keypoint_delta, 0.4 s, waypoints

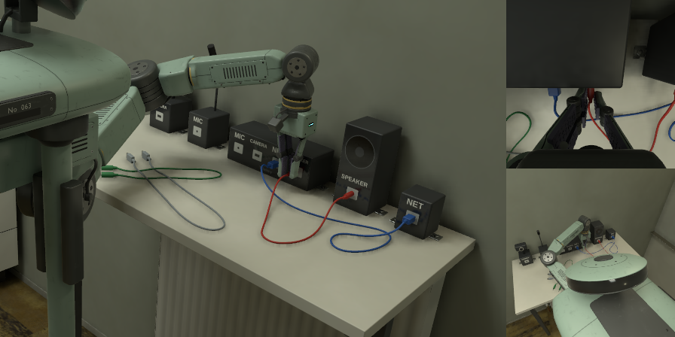R 142 538 1328, 4 100 4, 77 0 -64, 10. Base. Camera 592, 4 38 92, 99 -11 0

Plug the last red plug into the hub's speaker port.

R505500508511500496495500509 B500500500
